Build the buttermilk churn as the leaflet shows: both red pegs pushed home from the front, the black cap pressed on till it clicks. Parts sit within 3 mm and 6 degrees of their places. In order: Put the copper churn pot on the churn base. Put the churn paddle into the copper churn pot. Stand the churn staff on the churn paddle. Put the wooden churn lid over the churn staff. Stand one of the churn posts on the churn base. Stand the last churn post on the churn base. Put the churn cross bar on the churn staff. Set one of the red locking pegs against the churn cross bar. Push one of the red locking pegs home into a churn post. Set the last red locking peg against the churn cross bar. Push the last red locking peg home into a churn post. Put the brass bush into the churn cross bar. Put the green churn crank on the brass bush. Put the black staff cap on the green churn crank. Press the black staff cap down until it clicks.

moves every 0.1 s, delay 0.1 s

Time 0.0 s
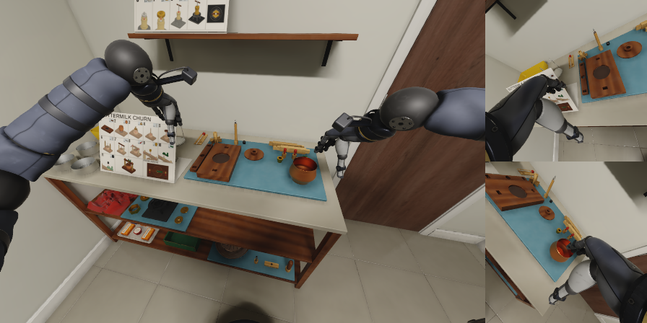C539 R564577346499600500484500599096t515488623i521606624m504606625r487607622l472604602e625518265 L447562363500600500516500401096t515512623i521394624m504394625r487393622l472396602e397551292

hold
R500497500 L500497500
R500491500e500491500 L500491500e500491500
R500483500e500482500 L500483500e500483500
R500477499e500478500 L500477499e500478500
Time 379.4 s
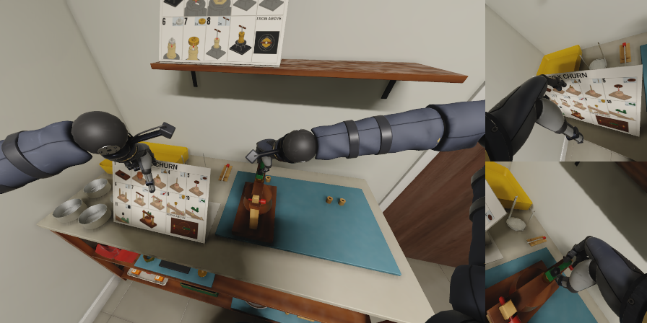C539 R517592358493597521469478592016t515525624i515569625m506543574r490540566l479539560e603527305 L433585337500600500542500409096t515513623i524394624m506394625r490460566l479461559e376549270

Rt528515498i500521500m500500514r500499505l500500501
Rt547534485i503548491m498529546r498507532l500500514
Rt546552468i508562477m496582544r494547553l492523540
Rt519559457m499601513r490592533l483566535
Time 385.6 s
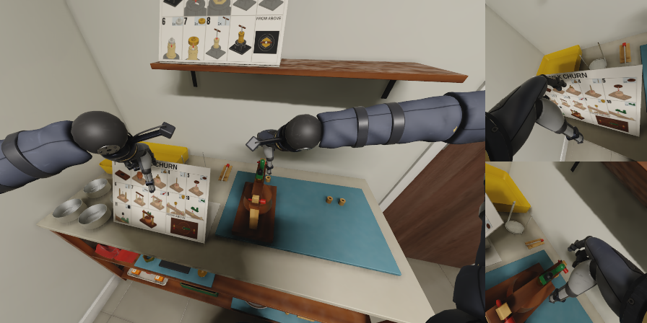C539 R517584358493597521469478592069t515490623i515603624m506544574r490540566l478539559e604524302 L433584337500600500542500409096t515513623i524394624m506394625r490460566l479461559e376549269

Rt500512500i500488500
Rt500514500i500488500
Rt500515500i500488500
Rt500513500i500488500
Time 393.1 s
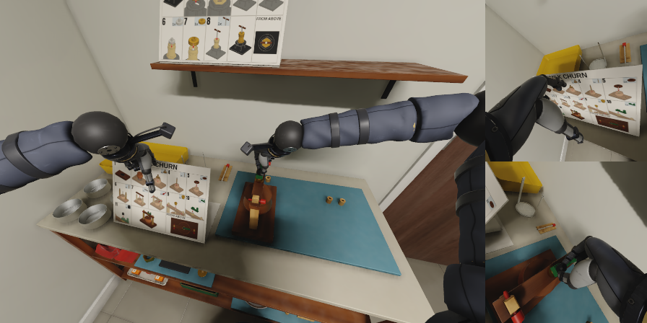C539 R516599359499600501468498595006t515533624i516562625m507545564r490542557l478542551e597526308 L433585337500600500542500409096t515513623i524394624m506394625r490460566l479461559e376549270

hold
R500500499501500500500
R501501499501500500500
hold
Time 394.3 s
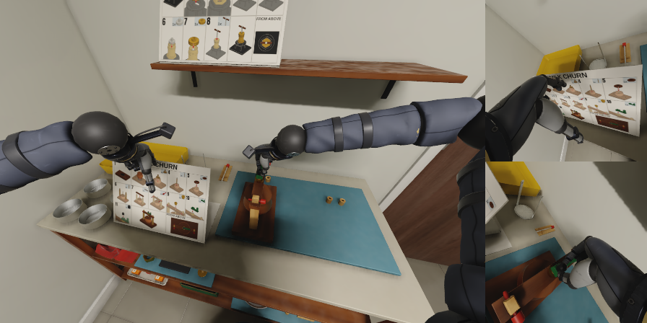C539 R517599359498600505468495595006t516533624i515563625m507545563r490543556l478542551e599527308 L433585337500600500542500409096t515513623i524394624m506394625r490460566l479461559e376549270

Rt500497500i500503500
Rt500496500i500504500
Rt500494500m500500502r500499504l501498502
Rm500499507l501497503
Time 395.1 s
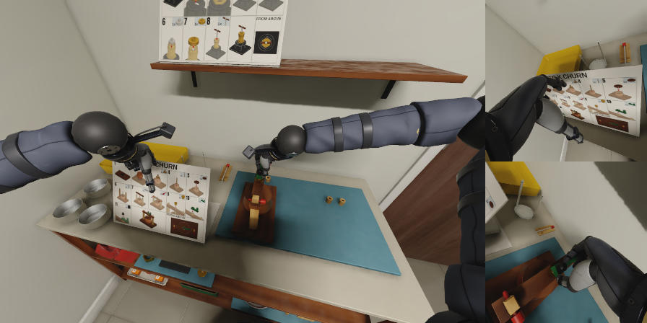C539 R517600359498600505468495595015t515525624i516568625m507543572r490541561l478539556e599527308 L433585337500600500542500409096t515513623i524394624m506394625r490460566l479461559e376549270

Rm499501502r500500502l501500502
Rr500500502
R500498500i499501500r500500502l500500502
R500490500r500500502
R500483499501500500500l500500501
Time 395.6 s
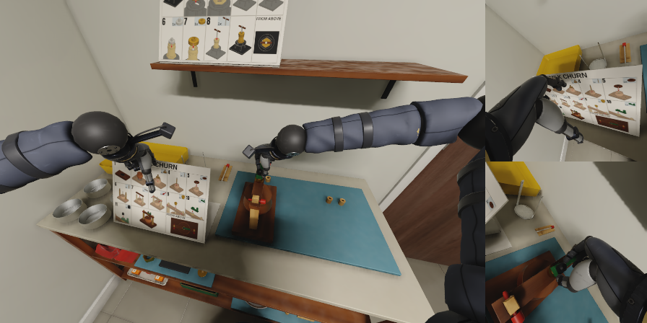C539 R517599359498600505468495595016t515525624i515569625m506544574r490541565l479539559e599527308 L433585337500600500542500409096t515513623i524394624m506394625r490460566l479461559e376549269

R501485498506500501500
R501490496510500503500
R501494496511500503500e508502495
R501496498509500503500e505501496
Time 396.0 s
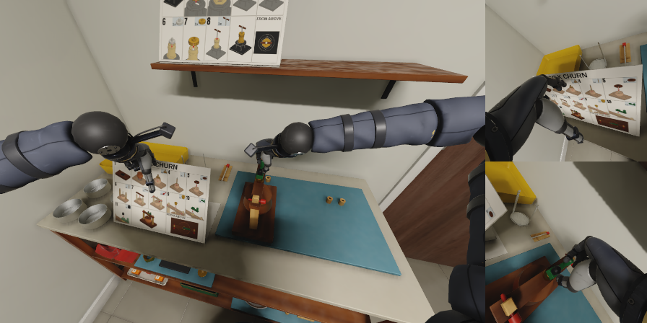C539 R517593359495599515468484594016t515525624i515569625m506544574r490541566l478539560e601526306 L433585337500600500542500409096t515513623i524394624m506394625r490460566l479461559e376549270

R500498499e503501498
hold
hold
hold
hold
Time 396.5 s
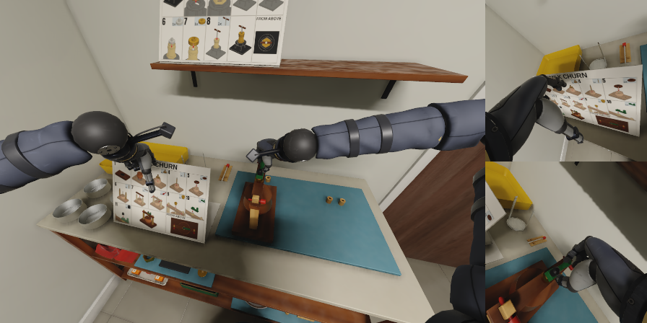C539 R517592358493598521469478592016t515525624i515569625m506544574r490541566l478539560e603527304 L433585337500600500542500409096t515513623i524394624m506394625r490460566l479461559e376549269

Rt515506500i500511501m500499504r500499501
Rt539523492i500533497m499509530r500498515l500499504
Rt549543477i503558484m497551551r496523547l497508529
Rt535557462i509555477m498596531r493575548l487543544
Rt502558457i509535479m500594498r492604511l479573526
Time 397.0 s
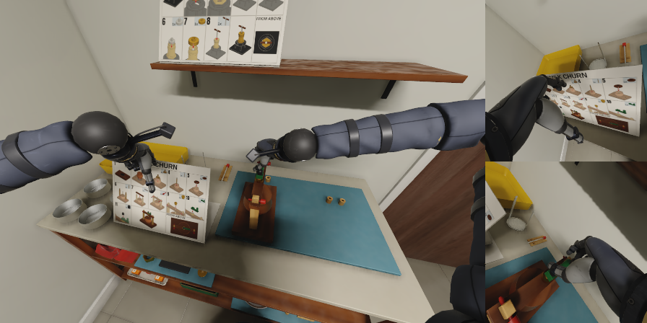C539 R517592358493598521469478592018t554546617i515604623m505555608r490540587l480538569e603527304 L433585337500600500542500409096t515513623i524394624m506394625r490460566l479461559e376549270

R500500500501500500500t486539470i508515488l483572496
Rt490516487i504507493m501518487r500525487l494534489
Rt497500501i499493507m500501500r501501499l500510493
Rt499486510i492463524m499458519r501479513l502494504
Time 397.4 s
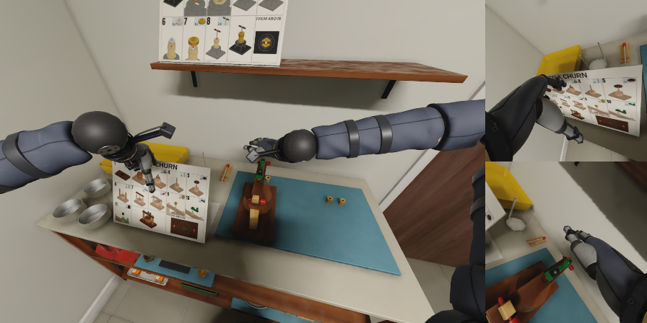C539 R517592359493597521469477592026t558602575i526640601m504648607r482640602l459615592e603527305 L433585337500600500542500409096t515513623i524394624m506394625r490460566l479461559e376549269

Rt490472513i490430527m500411503r504430510l506466512
Rt478461508i495423514m502406465r507408475l515431494
Rt468456495i499449501m502443453r506430450l515435467
Rt476471493i501478497r503474455l505461459
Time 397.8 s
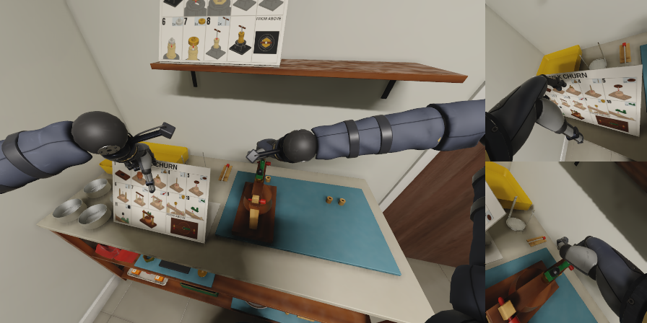C539 R517592359493597521469477592000t547576588i516575629m504560610r487566613l473576603e603527304 L433585337500600500542500409096t515513623i524394624m506394625r490460566l479461559e376549269

Rt486484495i500495499l504491475
Rt493495497i501496499m501499494r500500494l504500490
Ri500496499m501500495
R500502500t498498499i500497499l501501497
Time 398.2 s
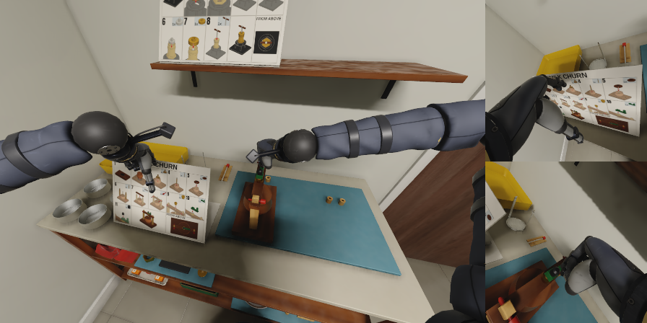C539 R517592359493597521469477592000t523546581i517552626m506543578r490540568l476538563e603527304 L433585337500600500542500409096t515513623i524394624m506394625r490460566l479461559e376549270

R500505500i500498499
R500507500
R499506500
R499506500
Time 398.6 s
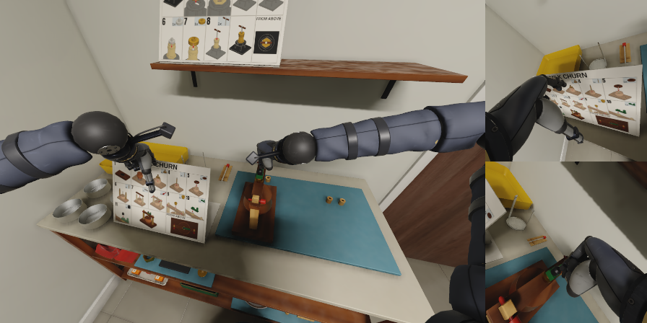C539 R517594359493597521469478592000t521544580i517546624m507543574r490540566l477539560e603528305 L433585337500600500542500409096t515513623i524394624m506394625r490460566l479461559e376549270

R500507500
R501508500i500502501
R501509499
R501512499
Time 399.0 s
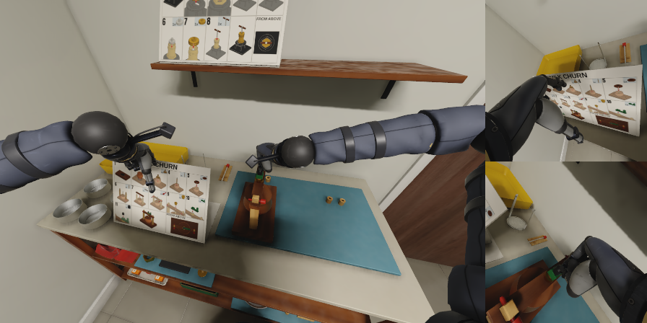C539 R516596359493597522469477592000t521544580i518546624m507543574r490540566l477539560e603529306 L433585337500600500542500409096t515513623i524394624m506394625r490460566l479461559e376549270

R502515500i499502501
R502515500
R502515500
Ri499502501
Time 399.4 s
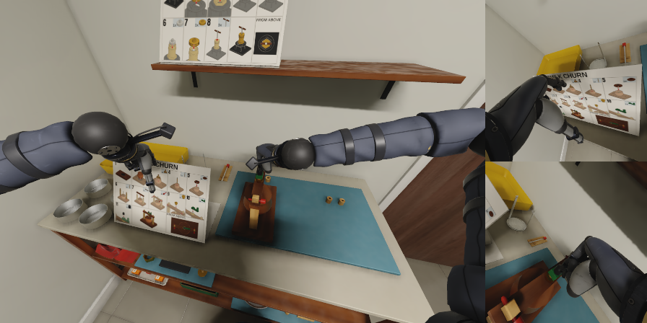C539 R516596359492597523469475592000t521544580i517547624m507543574r490540566l477539560e603530307 L433585337500600500542500409096t515513623i524394624m506394625r490460566l479461559e376549270

hold
R503515501
hold
Ri500499500
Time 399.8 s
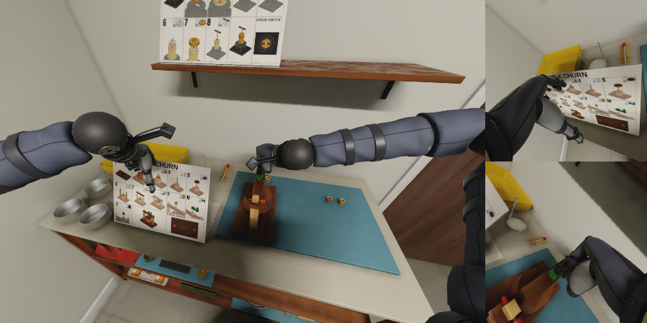C539 R516596359492597524469475592000t521544580i517550625m507543574r490540566l477539560e603531307 L433585337500600500542500409096t515513623i524394624m506394625r490460566l479461559e376549271

R503512501
R503507501
R502501501i500499500
R501496501e498492498
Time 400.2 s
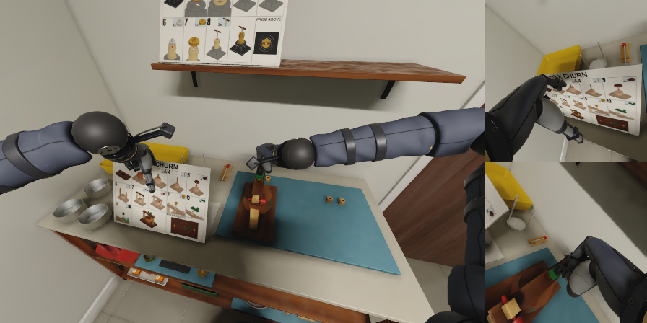C539 R516596359492597523469475592000t521544580i517548625m507543574r490540566l477539560e603530307 L433584337500600500542500409096t515513623i524394624m506394625r490460566l479461559e376549270

R501491501
R500487500
R500490499
hold
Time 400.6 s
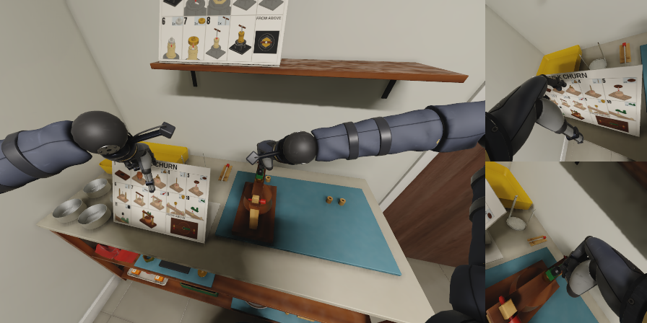C539 R517592358493597521469477592000t521544580i517548625m507543574r490540566l477539560e603527304 L433584337500600500542500409096t515513623i524394624m506394625r490460566l479461559e376549269

hold
R500500501
hold
R500498499
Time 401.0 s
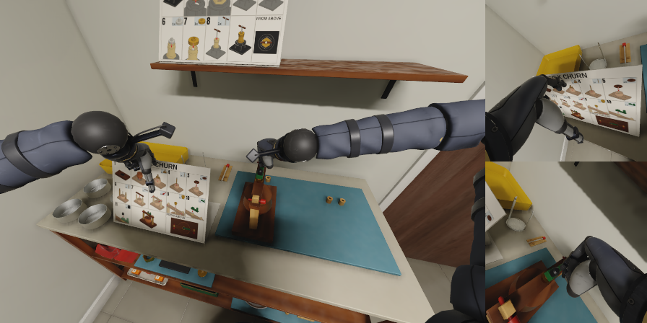C539 R517592358493597521469477592000t521544580i517548625m507543574r490540566l477539560e603527304 L433584337500600500542500409096t515513623i524394624m506394625r490460566l479461559e376549269

R500491499
R500485500
R500483500
R500485500
